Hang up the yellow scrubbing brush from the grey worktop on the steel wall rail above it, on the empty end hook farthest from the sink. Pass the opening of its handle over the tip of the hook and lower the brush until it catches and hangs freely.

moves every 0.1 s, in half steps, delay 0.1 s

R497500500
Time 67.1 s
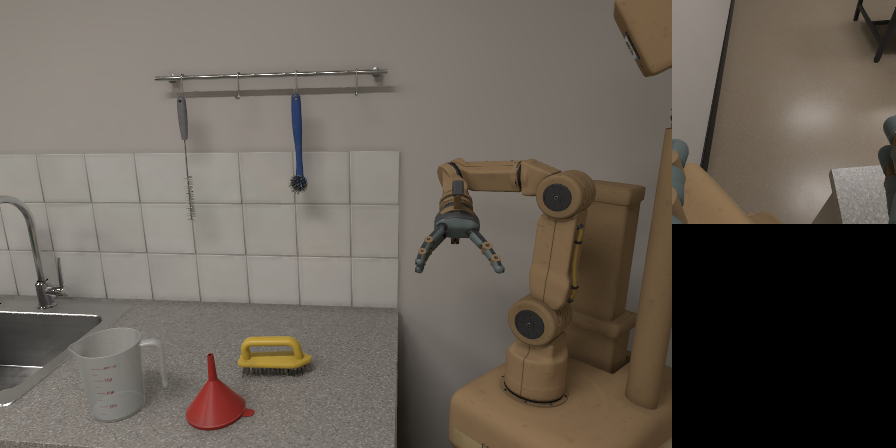C515 R549568436484550415401499517106t500437622i510562623m490562623e594542446

R488506505503504500500t500506500i500494500m500494500
R475514513507512499500t500512500i500489500m500489500
R458524522512520498500t500511500i500489500m500489500
R446532529514526499500t500510499i500490499m500490499
R437536534517532499500t500507499i500490499m500490499
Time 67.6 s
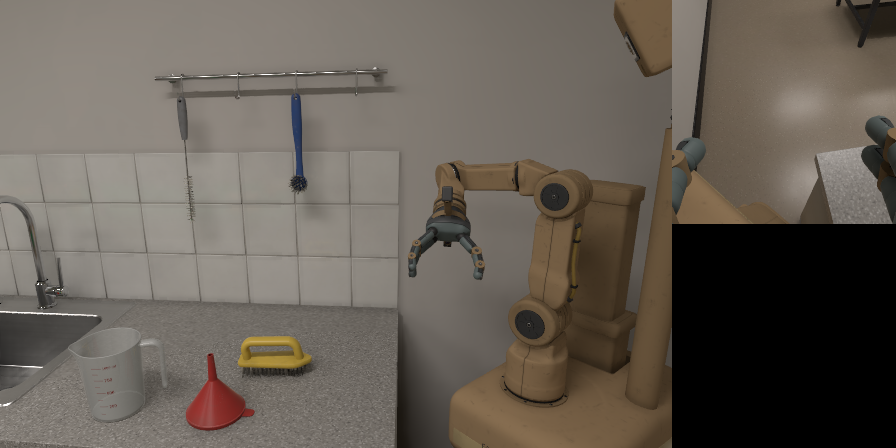C515 R541573440474556421405498530086t500449623i510550624m490550624e593542447

R433536535517534499500t500506500i500489500m500489500
R433536535518534500500t500505500i500488500m500488500
R433536535520534499500t500506500i500488500m500488500
R434536533520534499500t500507500i500495500m500495500
R434536533518534500500t500508500i500495500m500495500
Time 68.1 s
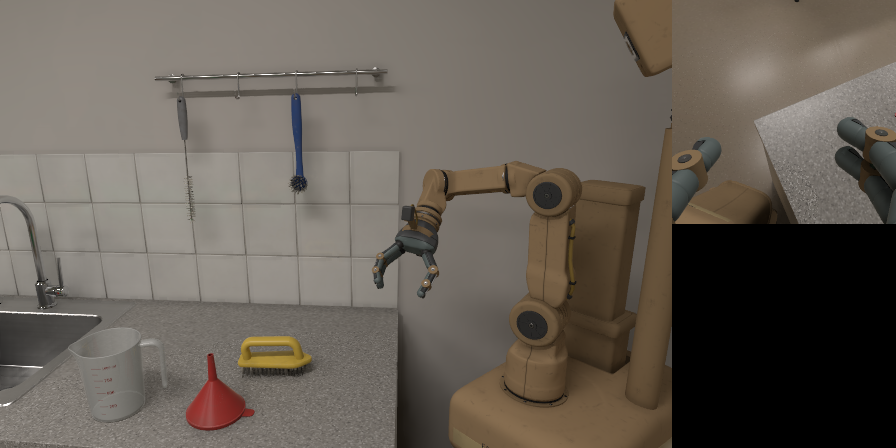C515 R522584450454568443418492556062t500458622i510534623m490534623e590542450

R434536533518536500500t500509500i500496500m500496500
R433536535520536499500t500498500i500499500m500499500
R434538533520534499500t500504499i500493499m500493499
R434538533518532500500t500502500i500499500m500499500
R434538533518534500500t500505500
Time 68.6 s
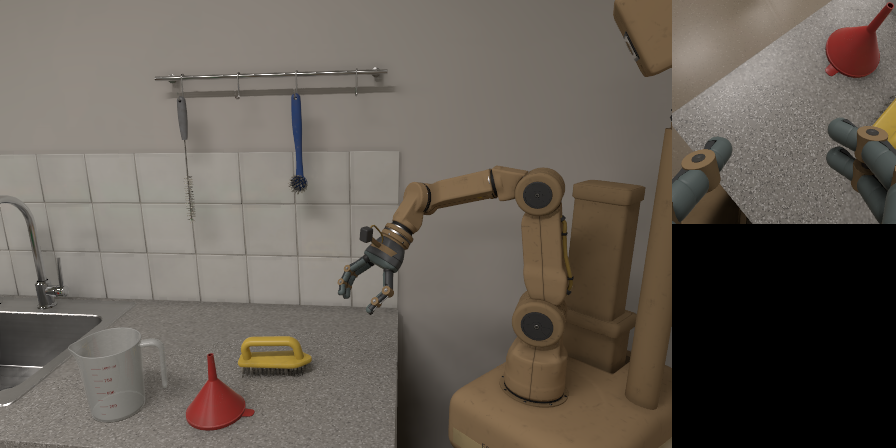C515 R506593459442575468436483575052t500464622i510530623m490530623e586542452

R436538535520534499500t500505500i500498500m500498500
R434538533520532499500t500511499i500492499m500492499
R436538532521532501500t500501500i500501500m500501500
R440536531518530500500
R443534529517528502500
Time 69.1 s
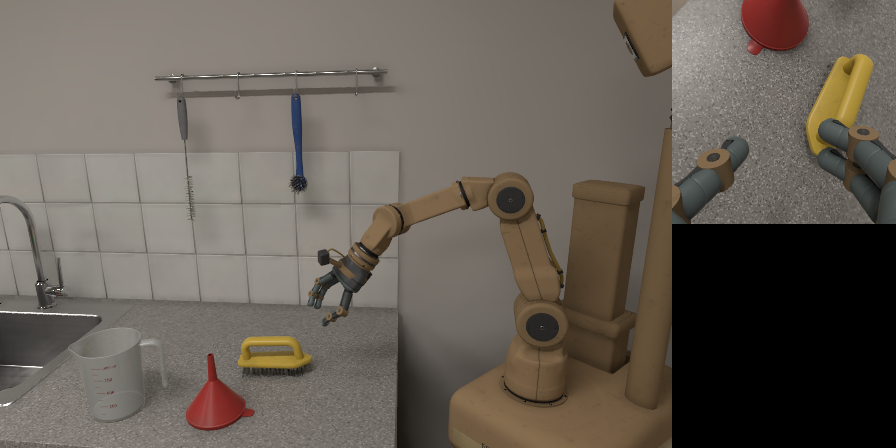C515 R489604469439579500461469587041t500471622i510527623m490527623e574544455

R446534526517528502500
R448534525516526500500
R446538529516528500500
R443542534518530500500
R447542533518528500500
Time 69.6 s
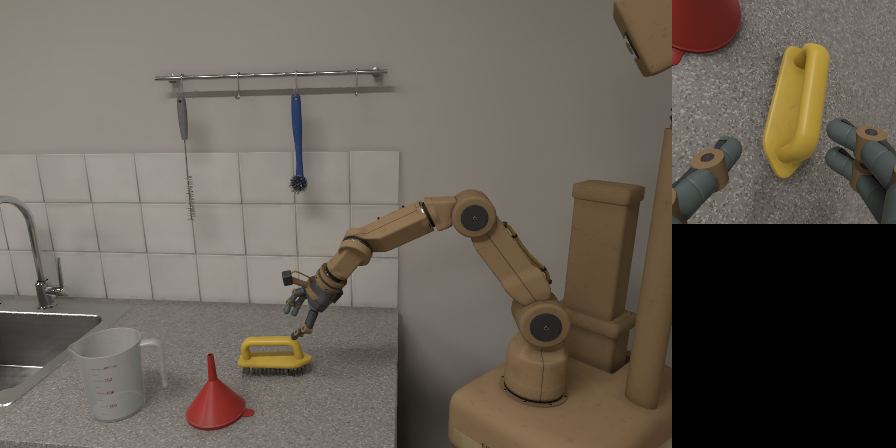C515 R473615478444577530486455589048t500468622i510531623m490531623e554554455

R454538530516526500500
R465532524513520500500
R476526518511514501500
R486516511507510502500
hold
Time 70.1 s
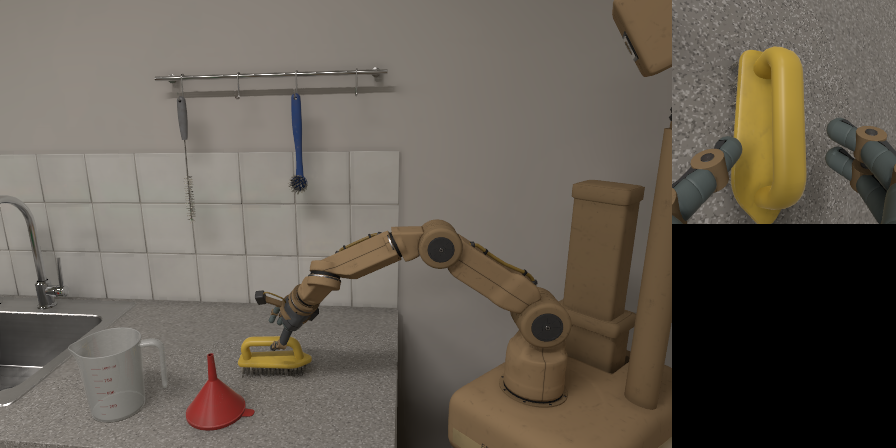C515 R465623484450573546501447585048t500468622i510531623m490531623e544565454

hold
R498502501t500501500
R493516514502500499500t500505500i500495500m500495500
R489532525
R486532524t500505500i500495500m500495500
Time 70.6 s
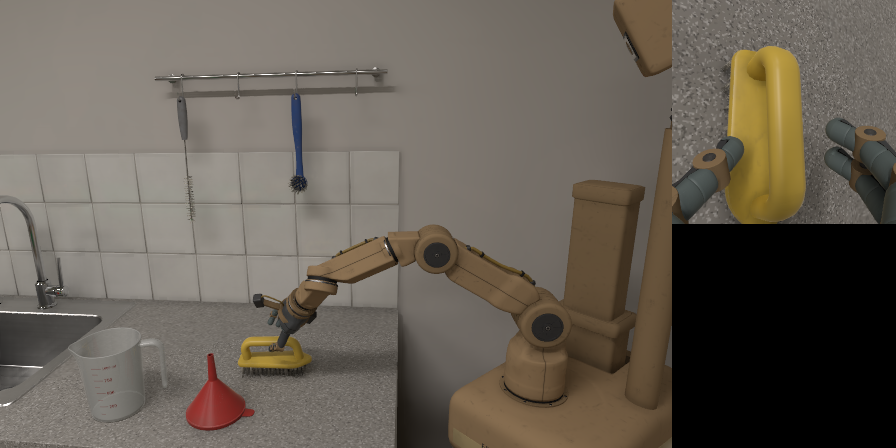C515 R463625486451573548502446584044t500471622i510529623m490529623e542567454

R488522517t500505500i500495500m500495500
R494512508t500505500i500495500m500495500
R497504503t500505500i500495500m500495500
Rt500505500i500495500m500495500
Rt500505500i500495500m500495500
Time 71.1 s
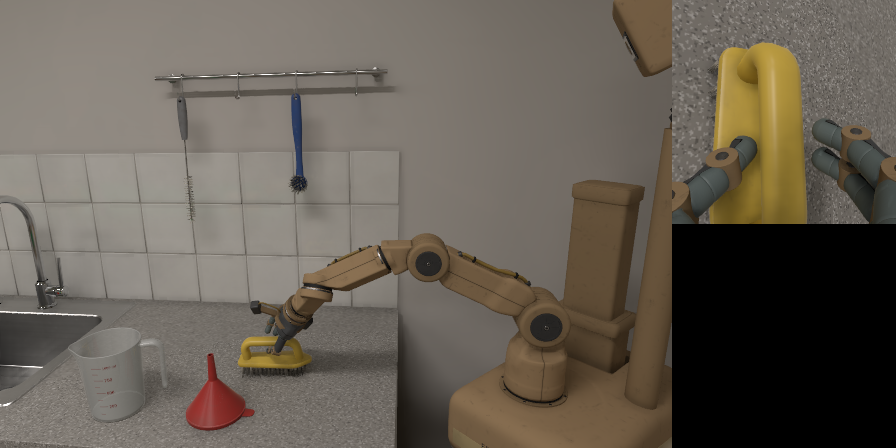C515 R461630490451573548502446584028t500479622i510521623m490521623e540572456

Rt500505500i500495500m500495500
Rt500505500i500495500m500495500
Rt500500499i500495500m500499500
Rt500499500i500495500
Rt500503499i500499500m500498499
Rt500512497i500495498m500492498
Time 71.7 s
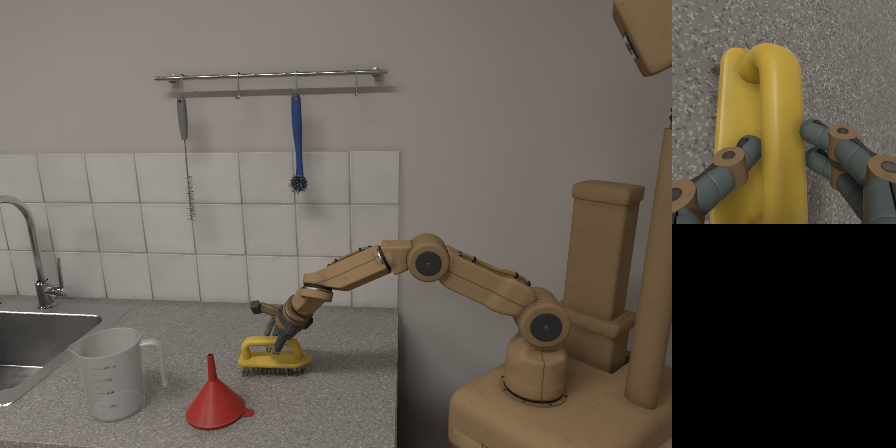C515 R461629490451573548502446584022t500480622i510515623m490518623e540572456

Rt500520492i500489495m500487495
Rt500521490i500486494m500484494
R500498500t500520491m500483494
R500484500i500486494m500482493
R502466499497498500500i500485494
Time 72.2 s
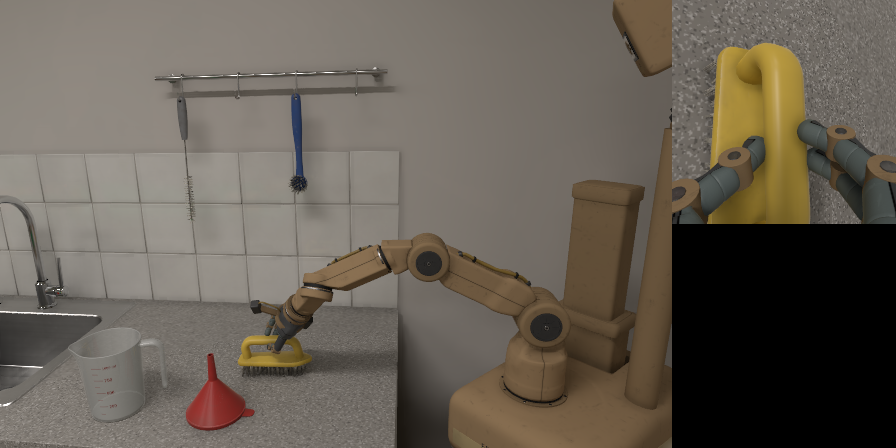C515 R462629490451573548502446584017t500485622i510514623m490517623e540572456

R509446498489496499500t500519491m500482493
R517428499480492501500t500520491i500485494m500481493
R519418495474488506500t500520490i500484493
R519416495472484513500
R516414497474482519500
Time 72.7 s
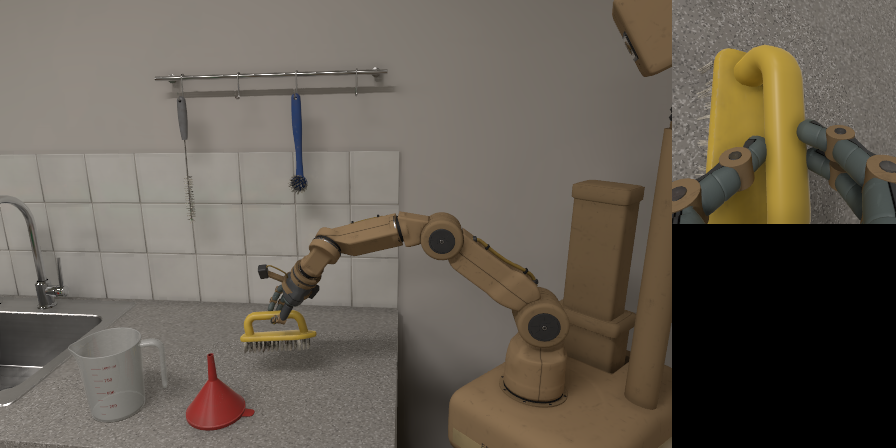C515 R465611488445578531496460592016t500485621i510514623m490517623e546563459

R514412501478484526500
R512410505481488531500
R511406514485492533500
R513404523491496536500
R516404529495498538500t500519491m500480491
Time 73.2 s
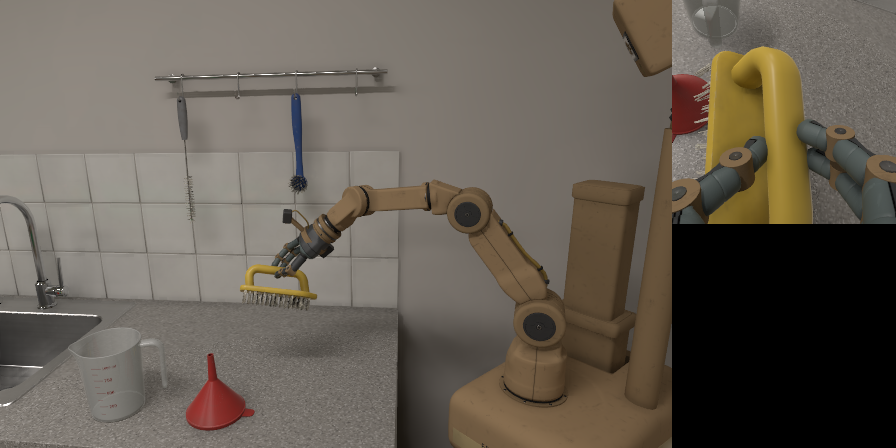C515 R469586490423563511493476597016t500486621i510514623m490518623e560552463

R521404535499504537500
R526406538502508537500
R530410543504510536500
R534414547504514533500
R541416549505518532500
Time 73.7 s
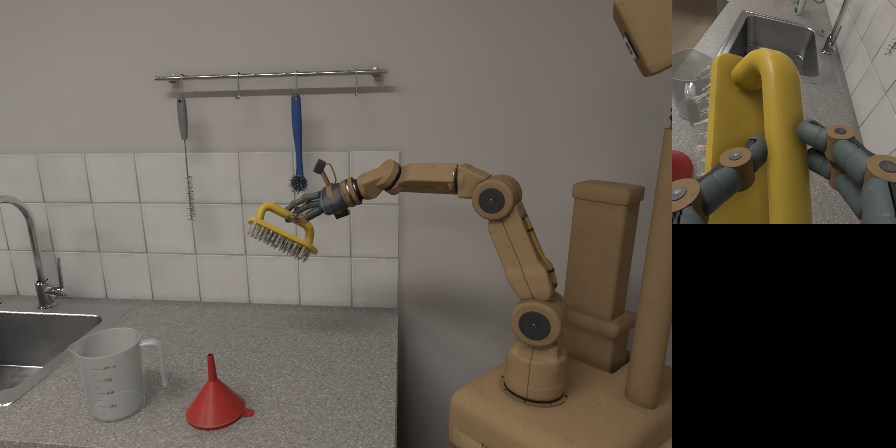C515 R477557503406530517510475596016t500486621i510514623m490518623e573546462

R543420550507520531500
R549424550507522528500
R553428552507524528500
R558430551508526525500
R560432551508526522500
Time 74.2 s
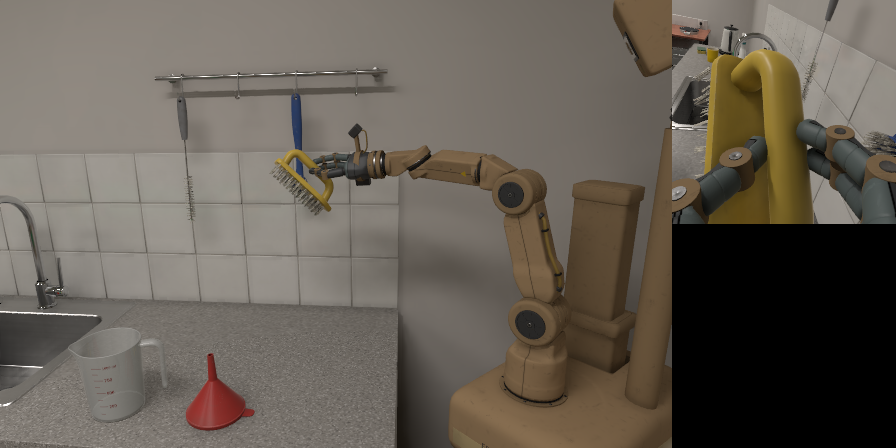C515 R492535518408504538536475590014t500486621i510511621m490517623e581543459

R563434549508526522500i500489495m500479491
R565436548508528522500
R567436546508528522500
R567436543507526521500
R556438537507522518500i500491496
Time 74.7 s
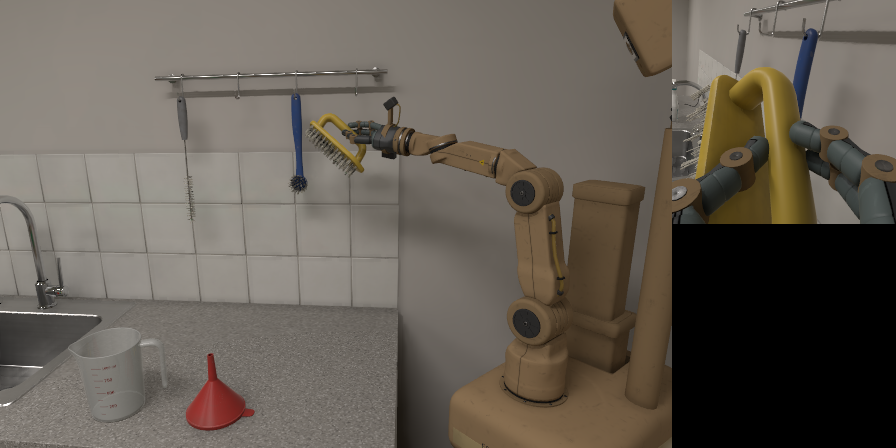C515 R512517531421483559561479576013t500486621i510510621m490517623e586542456

R540442529509518514500
R522452521508510509500
R511462514506506508500
R504478507
hold
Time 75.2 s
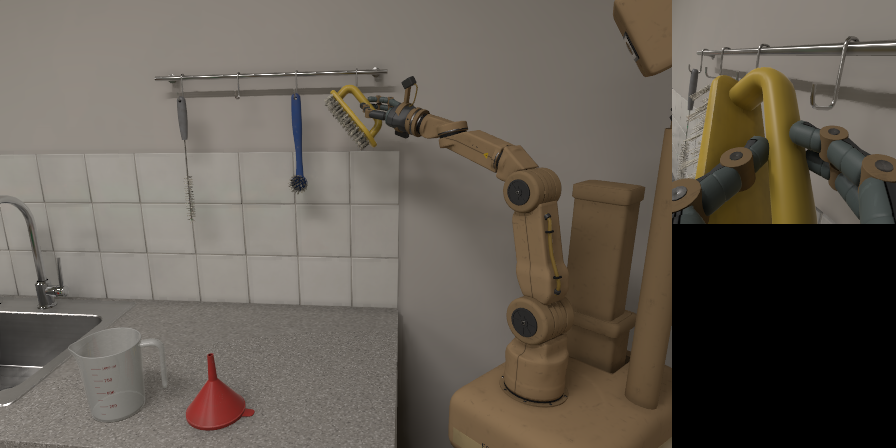C515 R519506537429473565570480569013t500486621i510510621m490517623e585543458

hold
hold
hold
R496500498
R493500498
hold
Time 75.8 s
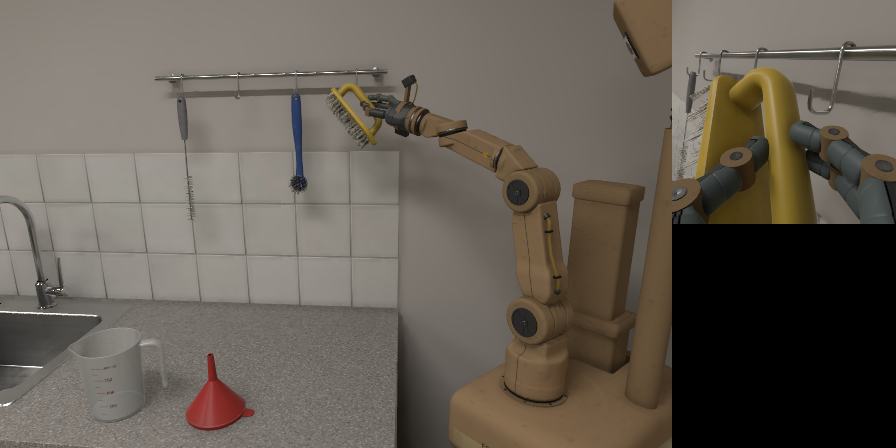C515 R519506537429473565570480569013t500486621i510510621m490517623e585543459

hold
hold
R497498497504500502500
R499498498507502505500
R499500498509502505500
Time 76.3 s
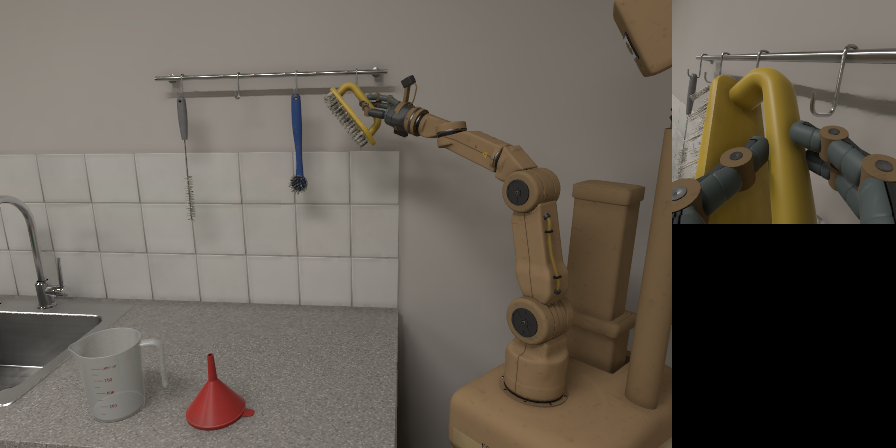C515 R519505537430470564571479568013t500486621i510510621m490517623e585543458

R500500500512504505500t500518492i500492497m500478490
R503498503514506507500
R503498503515506509500
R504500507519508510500
R504500515526510512500
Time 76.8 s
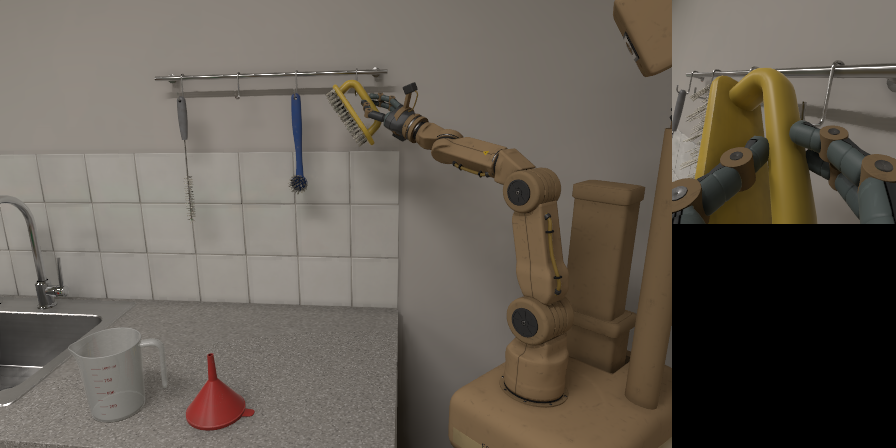C515 R520505537434458563575476562013t500486621i510510621m490517623e585543458

R503500526527512514500
R501502536526510515500
R503504544516506510500
R503502547
R501506533
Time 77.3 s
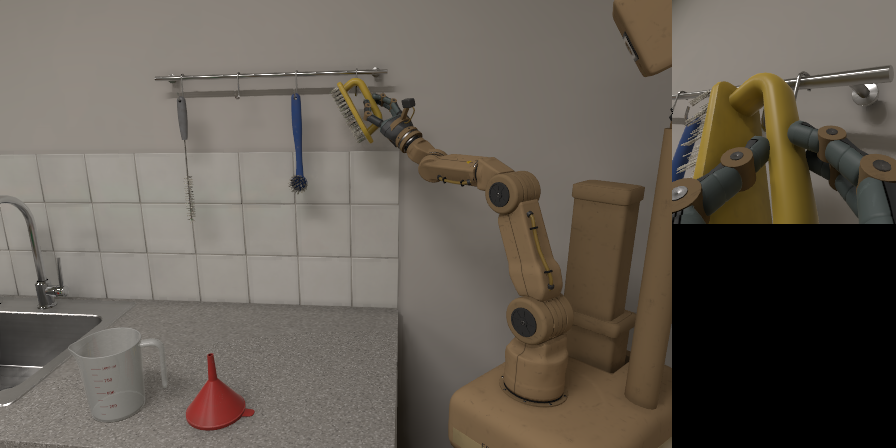C515 R522505548445440557582474551012t500486621i510509621m490517623e579546469

R498510517
R498512507
R497512503
hold
hold
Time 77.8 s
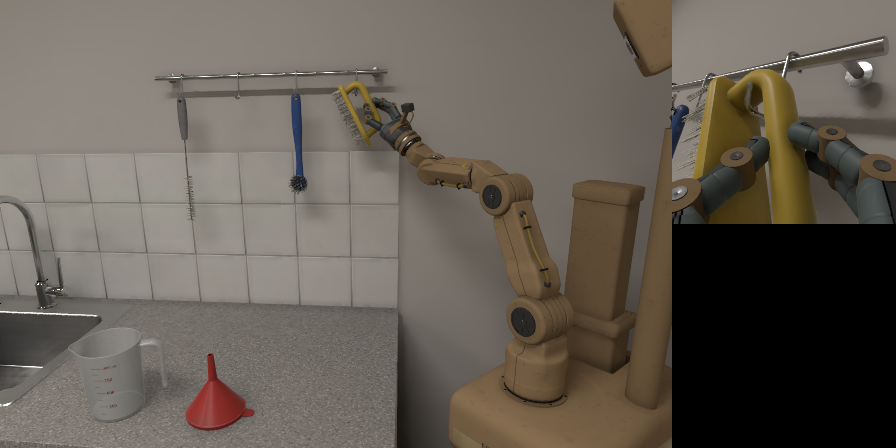C515 R522507551445439557582474551012t500486621i510509621m490517623e578547472

R497502500i500494498m500477489
hold
Rt500514494i500496498m500483492
R500504500t500505498i500498499m500494498
Rt500499500i500501500m500501500
Rt500499500m500501500
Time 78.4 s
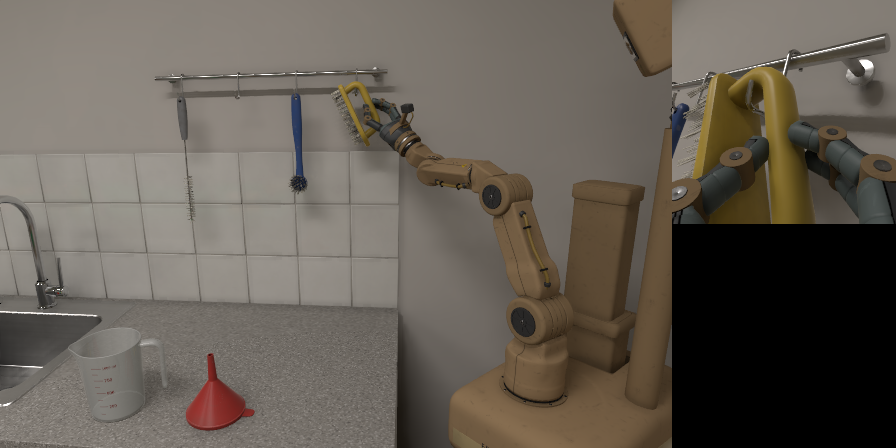C515 R522508551445439557582474551014t500485621i510509621m490518623e578547472

R502502499t500499500i500503500m500502500
R503502497t500498500i500503500m500502500
R503502495t500494500i500508501m500505500
R507508489502500499500t500487500i500515502m500510500
R513514481t500484500i500520502m500514500
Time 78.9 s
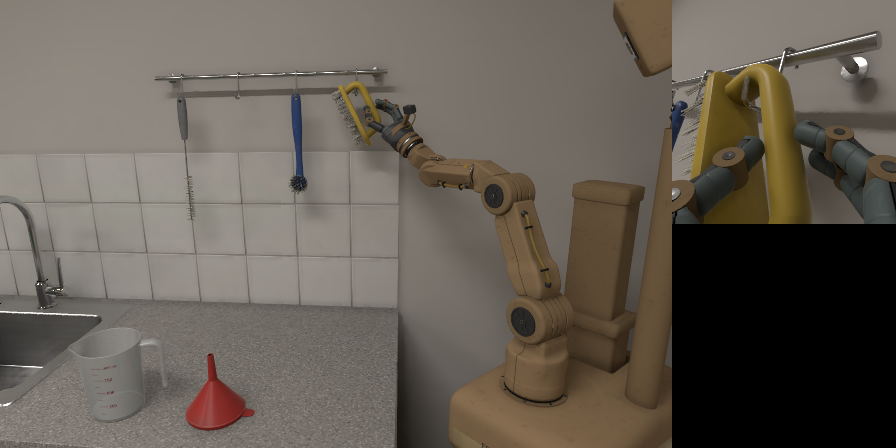C515 R524509550445440557582473551028t500478622i510517622m490523624e580546470

R524524472m500510499
R531532462t500493500i500510500
R531536456i500505500m500502500
R528534456
R521528462
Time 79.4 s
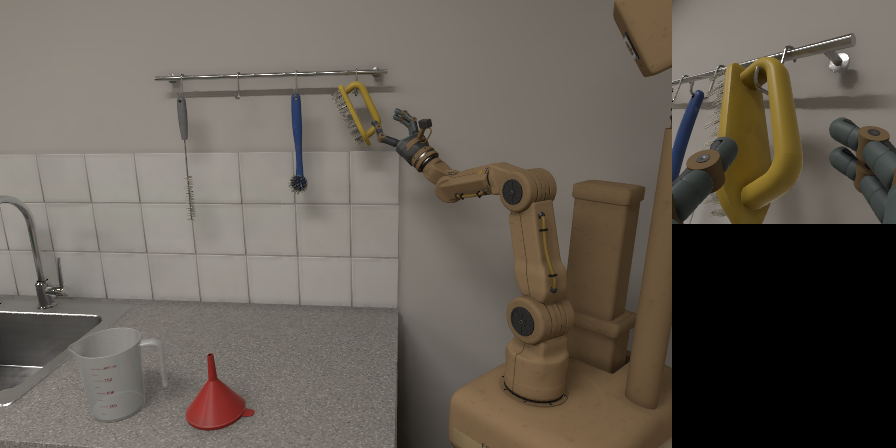C515 R531517541445440557582473551053t500466622i510533623m490533623e584543462

R514520473
R504510486
hold
hold
hold
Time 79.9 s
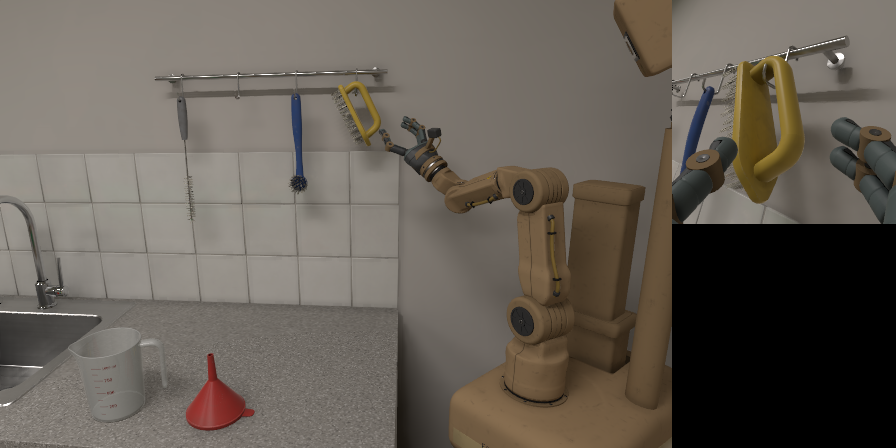C515 R534520536445440557582473551053t500466622i510533623m490533623e587542457

hold
hold
hold
hold
hold
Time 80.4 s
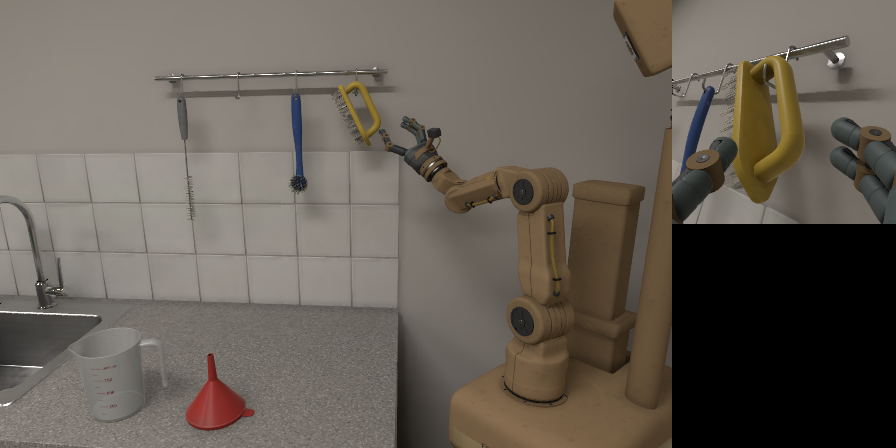C515 R534520536445440557582473551053t500466622i510533623m490533623e587542457

done
